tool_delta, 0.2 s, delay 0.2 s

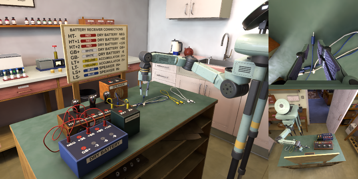R 70 439 1129, -1 100 0, 100 1 -7, 25. Base. Camera 482, 0 35 94, 100 -1 0

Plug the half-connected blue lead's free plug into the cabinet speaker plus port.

R502500504500500498500
